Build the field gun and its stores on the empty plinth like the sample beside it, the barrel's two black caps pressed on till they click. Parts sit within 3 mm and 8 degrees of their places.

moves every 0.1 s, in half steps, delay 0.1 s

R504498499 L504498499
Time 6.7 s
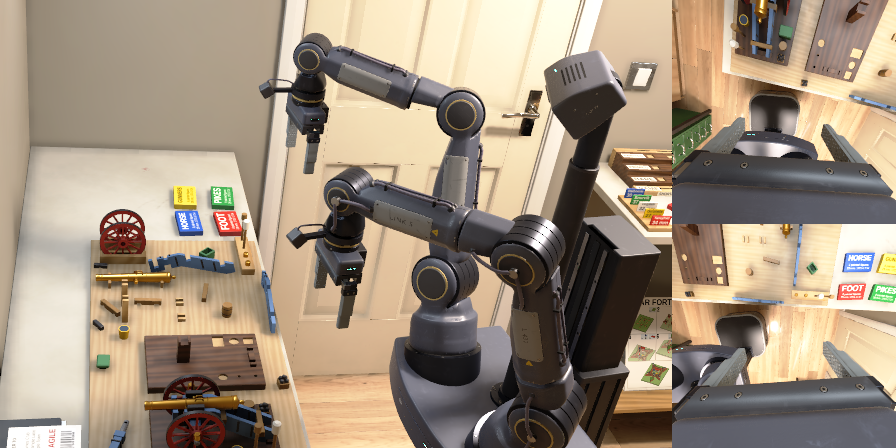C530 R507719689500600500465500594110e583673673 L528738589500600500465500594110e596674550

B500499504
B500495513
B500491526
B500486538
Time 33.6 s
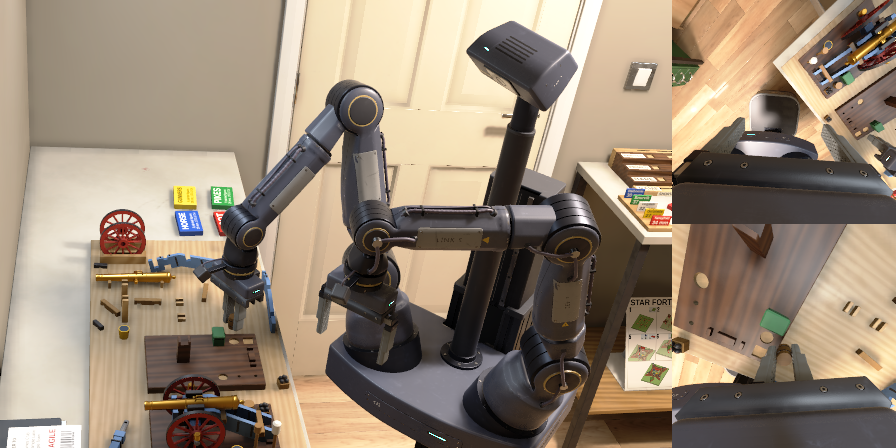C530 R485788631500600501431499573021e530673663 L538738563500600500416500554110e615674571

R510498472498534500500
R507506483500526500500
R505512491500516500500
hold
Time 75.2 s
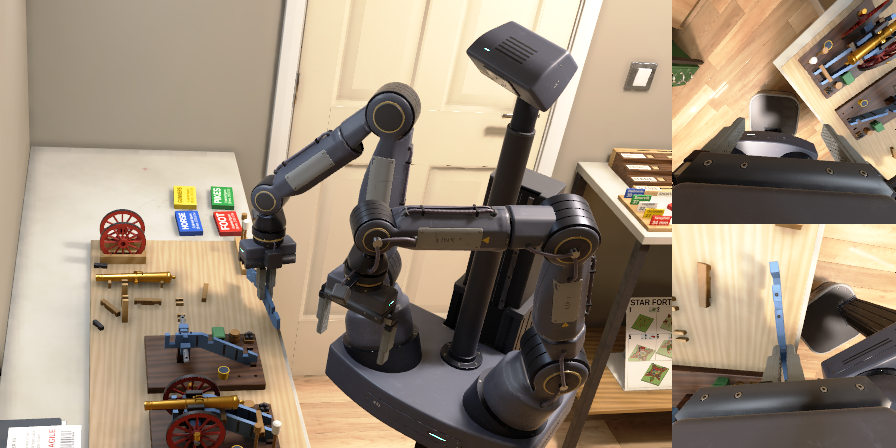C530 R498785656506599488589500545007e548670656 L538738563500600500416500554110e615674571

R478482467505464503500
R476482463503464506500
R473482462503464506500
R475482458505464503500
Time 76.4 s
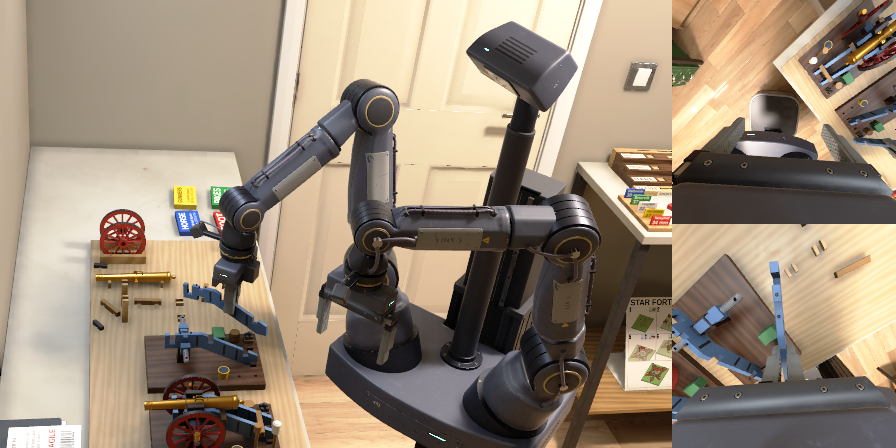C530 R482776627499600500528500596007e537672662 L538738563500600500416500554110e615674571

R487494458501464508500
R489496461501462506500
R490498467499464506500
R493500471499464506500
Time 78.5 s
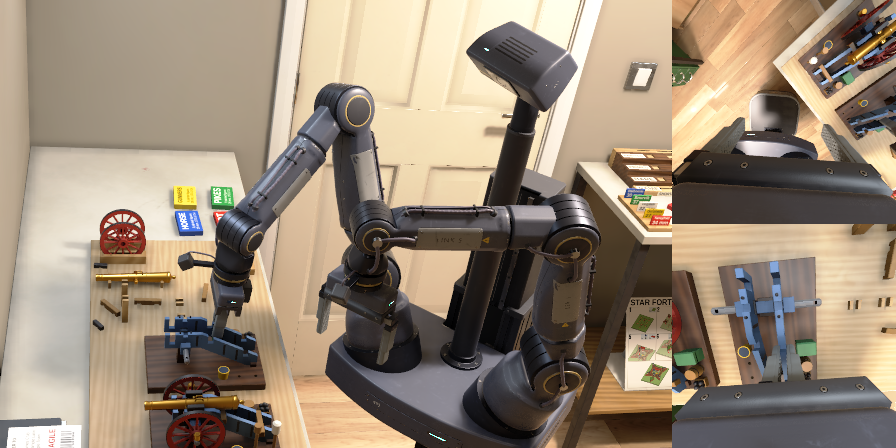C530 R478780614489599498478500597007e526675662 L538738563500600500416500554110e615674572

R502506500
R502504500
R502502502
R502500502
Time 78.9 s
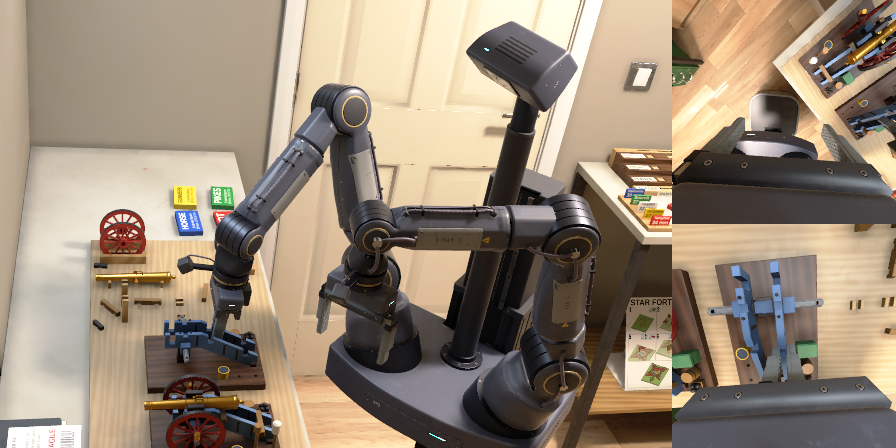C530 R478782613490599498478500598007e524675662 L538738563500600500416500554110e615674572

hold
hold
R502500502500500500510
R502500502500500500507
hold
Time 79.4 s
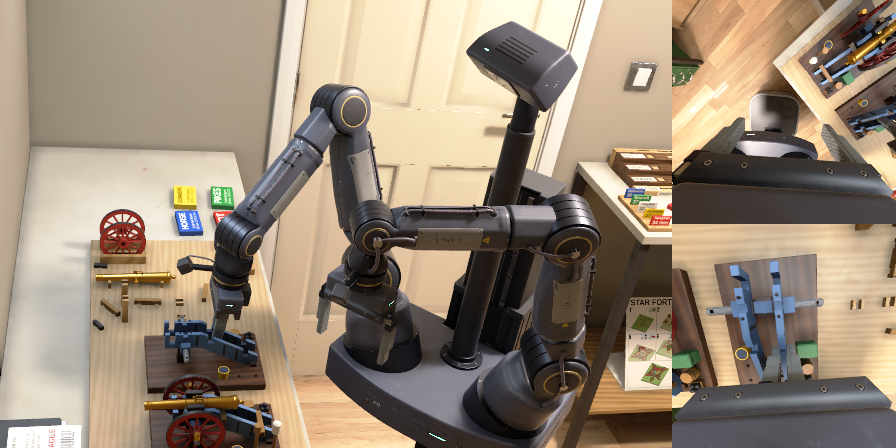C530 R478782614490599498478500598007e524675662 L538738563500600500416500554110e615674571

hold
R502498500
hold
R502488500
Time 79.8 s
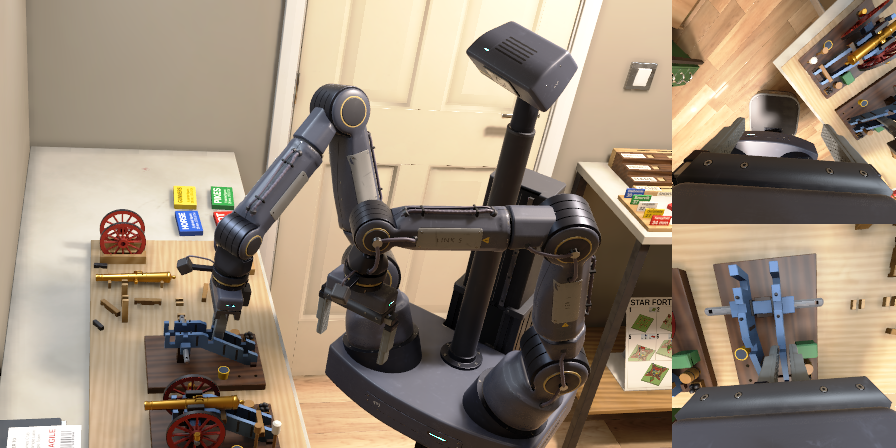C530 R478783614490599498478500598014e524675662 L538738563500600500416500554110e615674572

R502472500
R504458499
R504454501
R502458502
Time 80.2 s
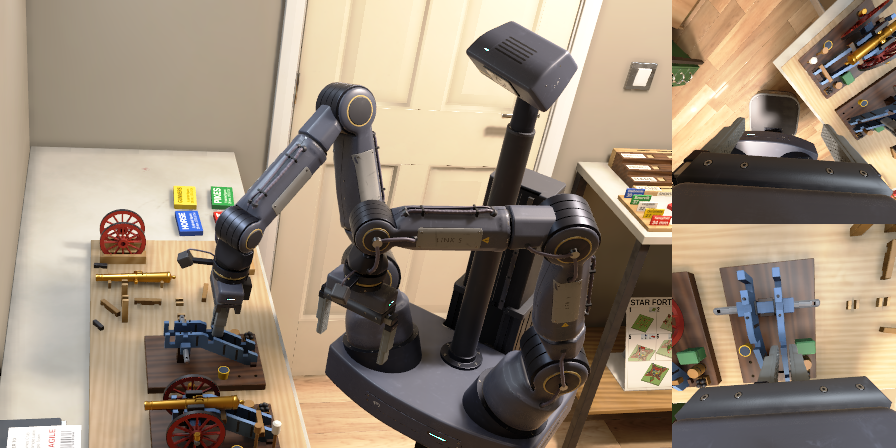C530 R478778614490599498478500598014e527674662 L538738563500600500416500554110e615674572

R502466502
R495478509500500500510
R481482521502502498500
R464492540501504496500
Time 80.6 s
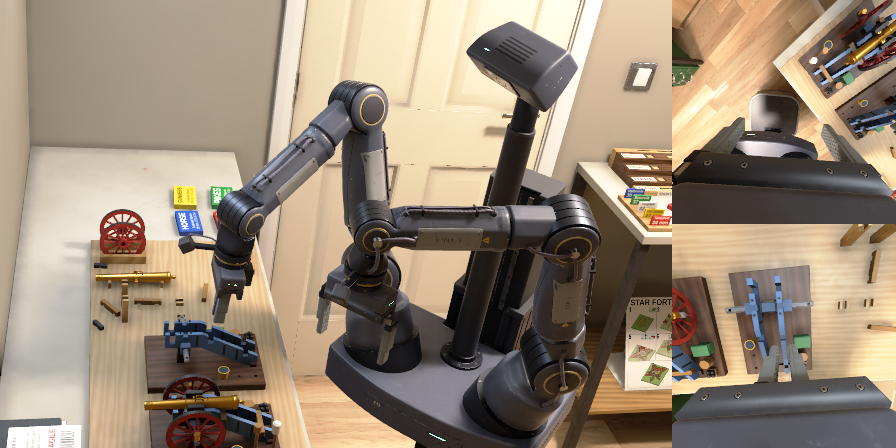C530 R477770614490599498478500597014e532673663 L538738562500600500416500554110e615674571

R445506558501504496500
R434518568501504496500
R433524570501504496500
R433526570
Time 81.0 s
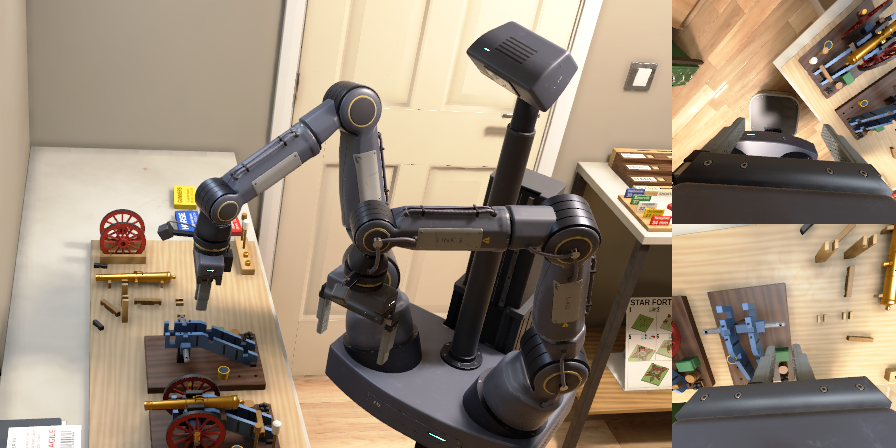C530 R466771625494600499481500598024e528674662 L538738562500600500416500554110e615674571

R433530570502504498500
R436532567501504496500e441526512
R438534565e440532518
R441534562500504498500
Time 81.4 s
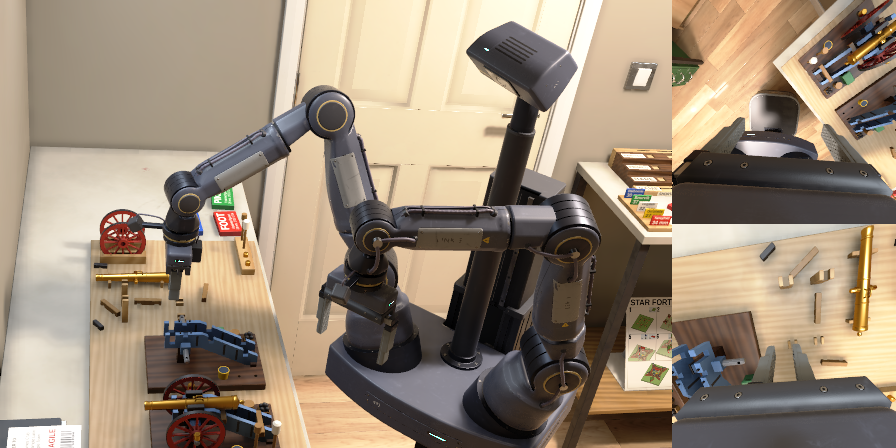C530 R451778639497600500483500599024e516678663 L538738562500600500416500554110e615674571

R452534551502504498500
R464532538502502498500
R480528524500502498500
R490520514
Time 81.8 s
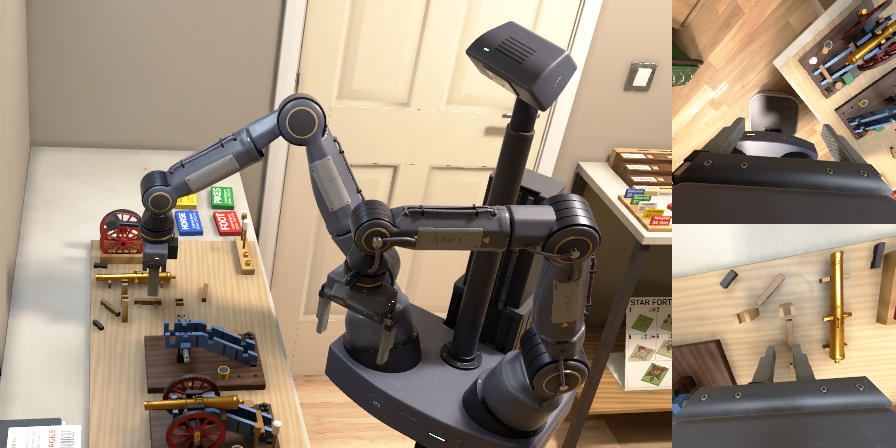C530 R440786651499600500485500599024e505685666 L537738563500600500416500554110e615674571

R497508507
hold
hold
hold
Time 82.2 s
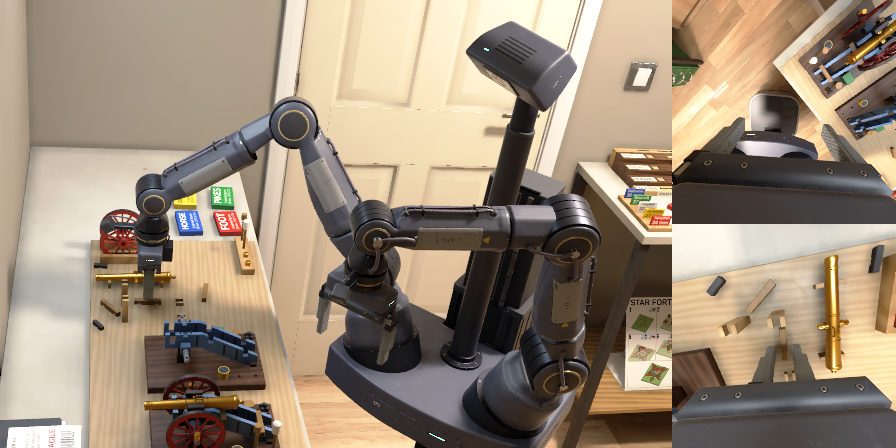C530 R438789652500600500486500599024e503687666 L538738563500600500416500554110e615674571

R502514500
R502530500502500500500
R502532500
R502522500
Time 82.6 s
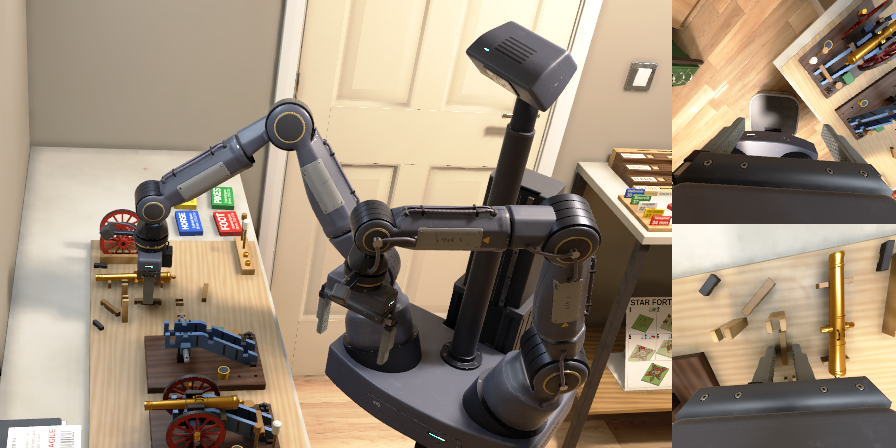C530 R438793652500600501486499599024e501688666 L538738563500600500416500554110e615674571

R502512500
hold
hold
R502496502500500500476
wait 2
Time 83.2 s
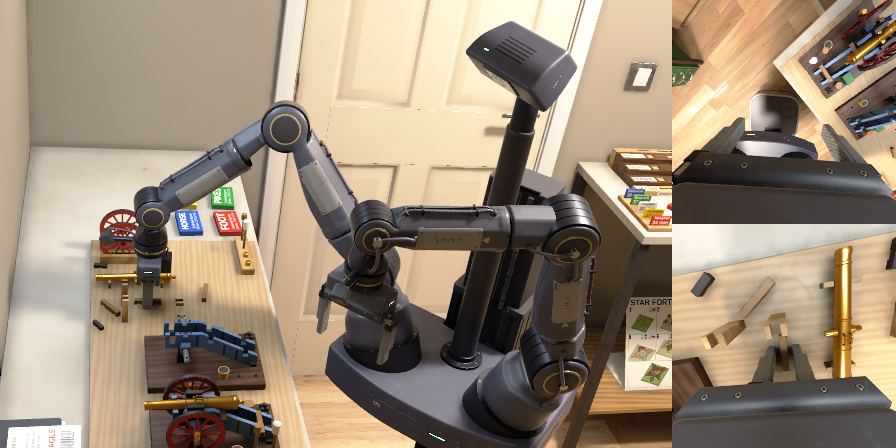C530 R438796652500600501486499599024e499690666 L538738563500600500416500554110e615674571

hold
hold
hold
hold
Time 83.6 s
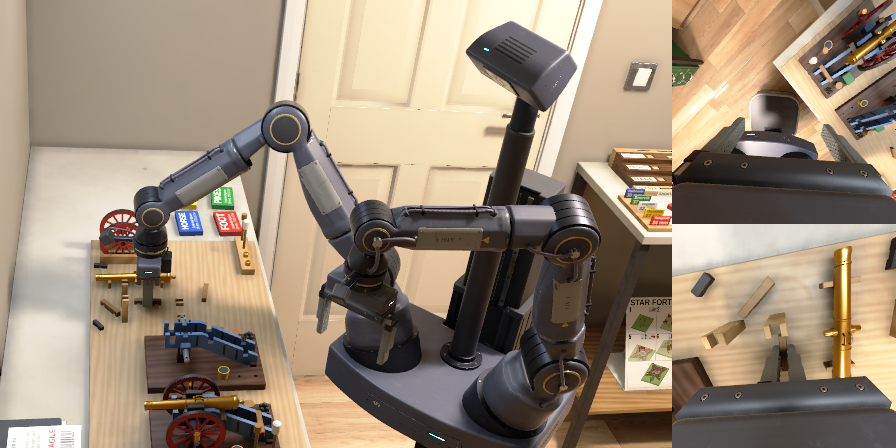C530 R438796652500600501486499599009e499690666 L538738563500600500416500554110e615674571

hold
R504482499500494500500
R507464495500486500500
R511456490500476502500
R516458485498468500500
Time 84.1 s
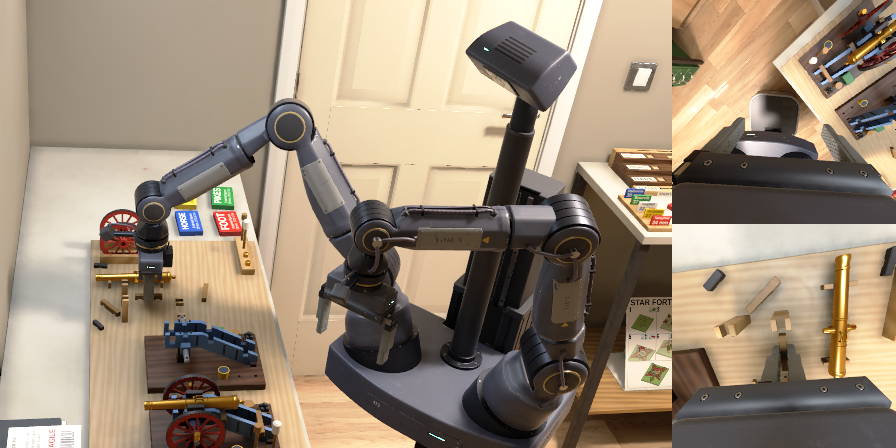C530 R439791652500600501479499598009e501688666 L538738563500600500416500554110e615674571

R521462480500464500500
R524462474500462500500
R529464467500462500500
R532464462500462500500
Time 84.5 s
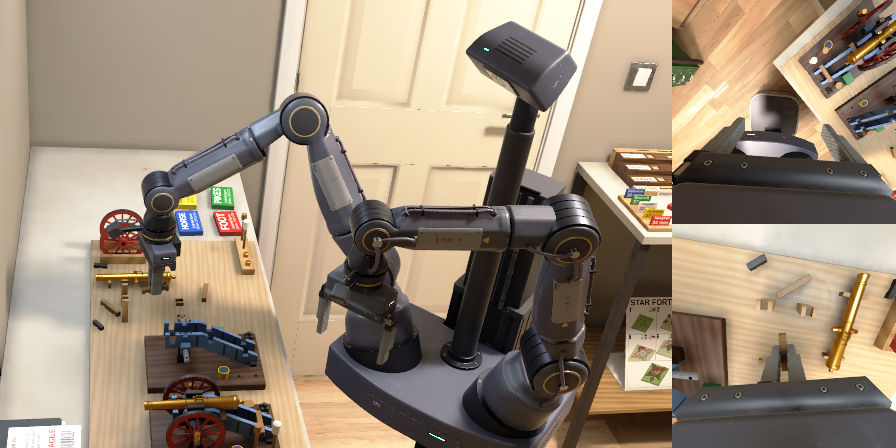C530 R443783647500600501453499588009e507684665 L538738563500600500416500554110e615674571

R536466460500462500500
R537466457500462500500
R541468455500462498500
R543472454500462498500
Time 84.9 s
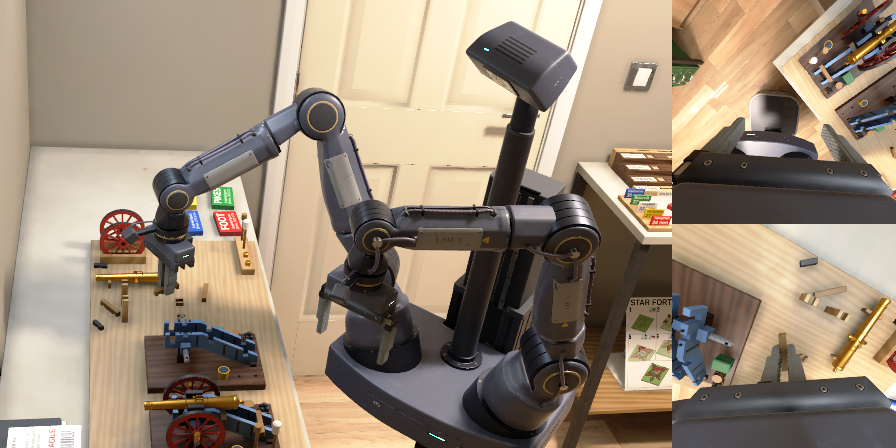C530 R450776638499600501430499571009e514680664 L538738563500600500416500554110e615674571

R541474453500462500500
R541476453500462500500
R541478453500464500500
R541482453498464500500
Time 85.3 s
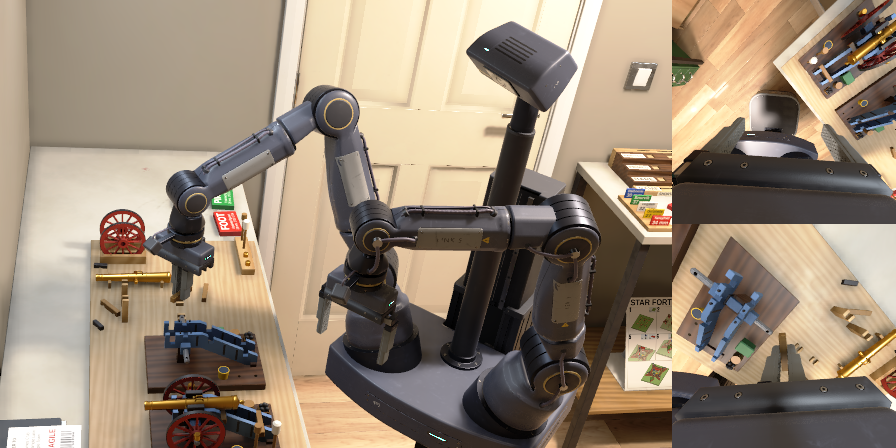C530 R459771628500600501413499549009e519677663 L538738563500600500416500554110e615674571

R541484455498462500500
R539486457500462500500
R538490459500462500500
R534496462500464498500
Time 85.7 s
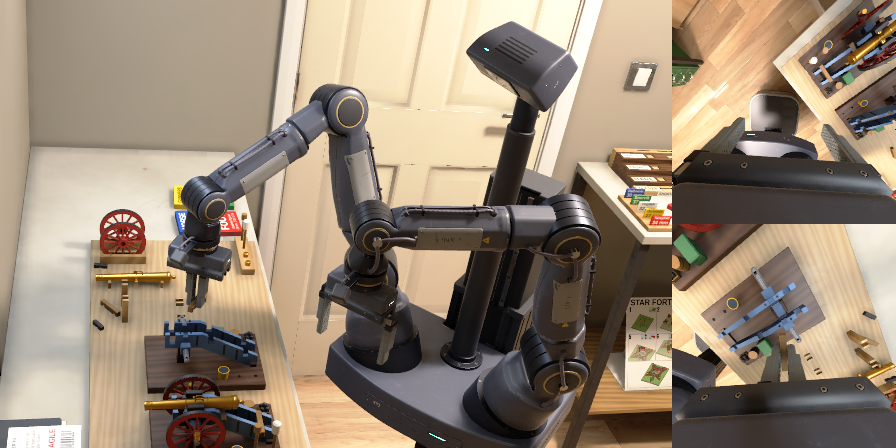C530 R467768618499600500403499522009e523675662 L538738563500600500416500554110e615674572

R531498466500464498500
R528502471500462500500
R522506476500462500500
R517512481500464500500
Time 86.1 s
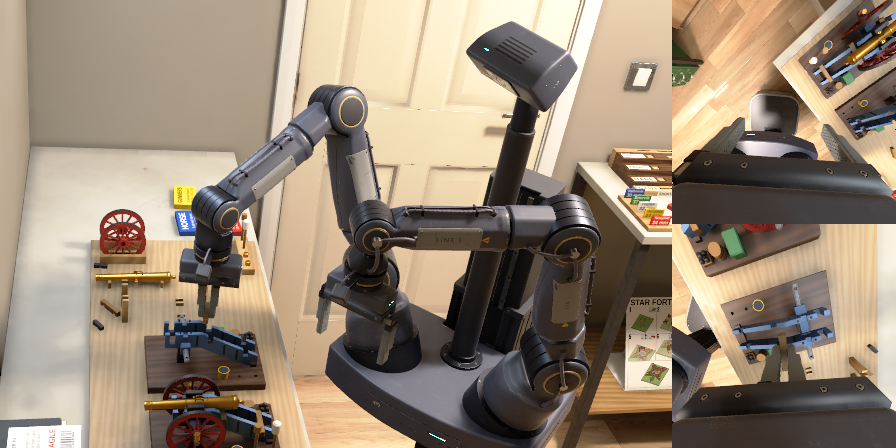C530 R473768611500600500400500494009e523676662 L538738563500600500416500554110e615674572

R512518488498476500500
R509522494498488500500
R504516499
hold
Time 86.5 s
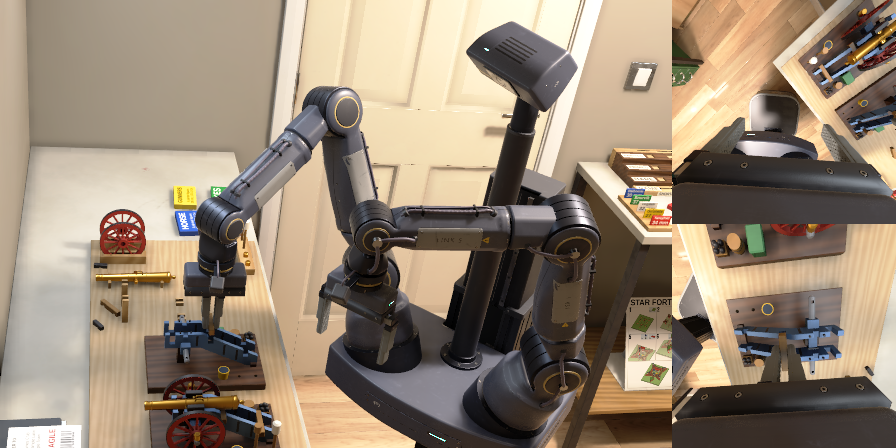C530 R475772608500600500402500479009e520676661 L538738563500600500416500554110e615674572

hold
hold
R504500501502500502500
R505502503
R503504504
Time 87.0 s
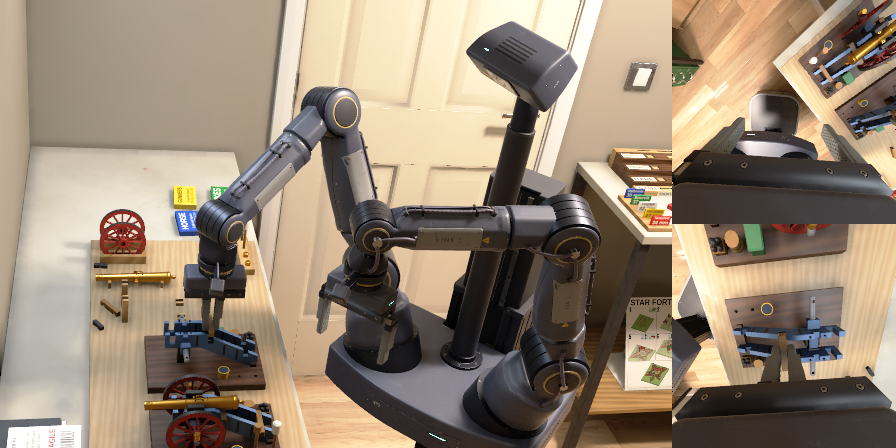C530 R475773608499600500402500479009e519677661 L538738563500600500416500554110e615674572

R500506502
R502508500
R502510500
R502510500
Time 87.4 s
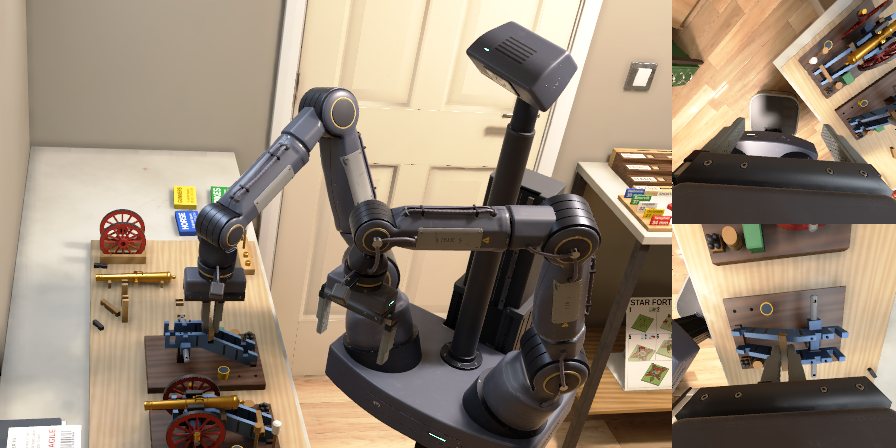C530 R475775609500600501402500479009e518677661 L538738563500600500416500554110e615674572

R504510499
R504510499
hold
R502502500
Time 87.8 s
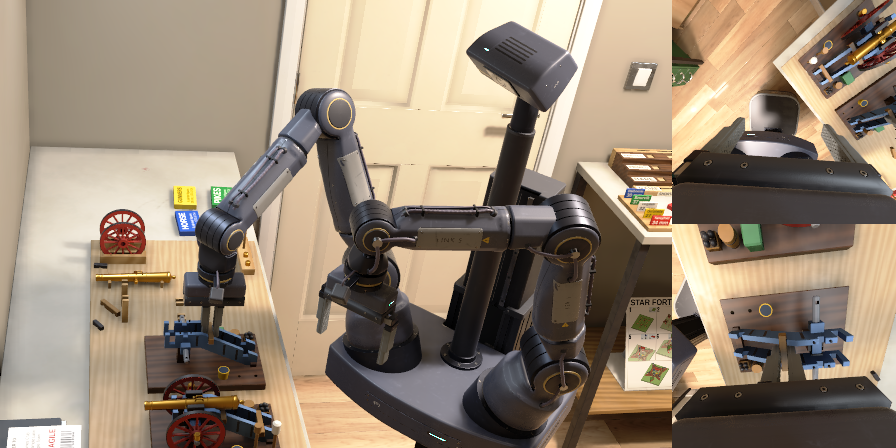C530 R475778608500600501402500479009e517678661 L538738563500600500416500554110e615674572

R503500495
R503500495e488506504
R503500495
R504500499
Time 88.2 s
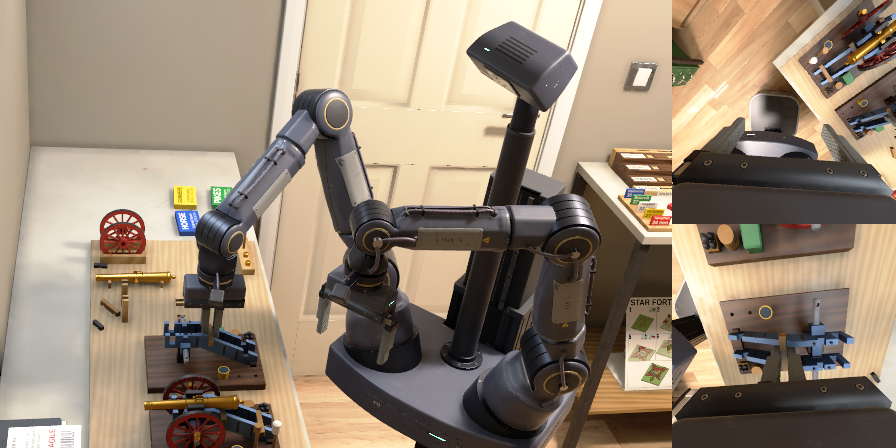C530 R475778608499600501402500479009e516678661 L538738563500600500416500554110e615674572

R502500502
R503502504
hold
R503500504
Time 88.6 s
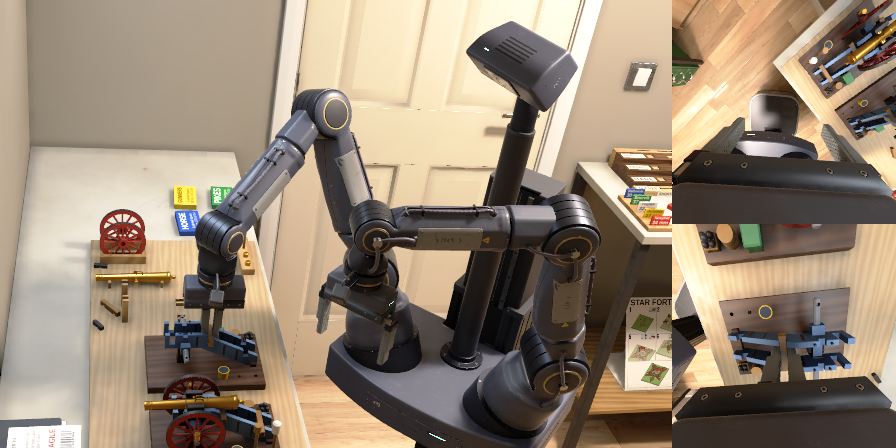C530 R475778608499600501402500479009e515678661 L538738562500600500416500554110e615674571

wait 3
R502498500500500500510
R502498500500500500507
hold
R502498502
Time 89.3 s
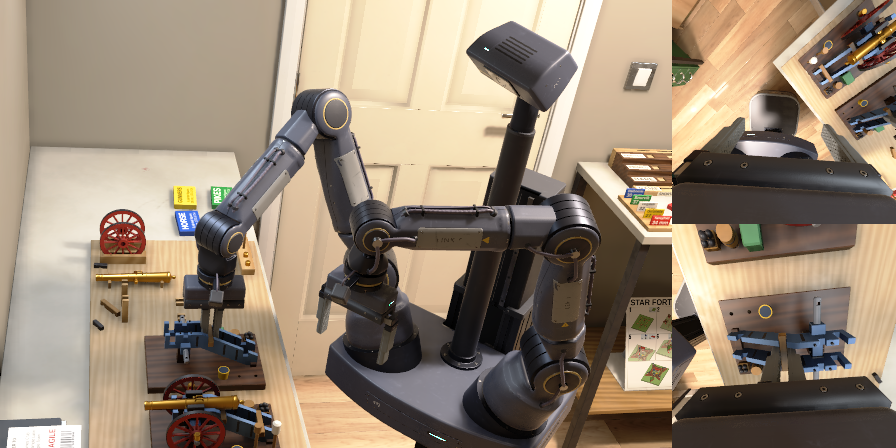C530 R475779608500600501402500479009e515678661 L538738563500600500416500554110e615674571

hold
hold
R502490500
R502474500
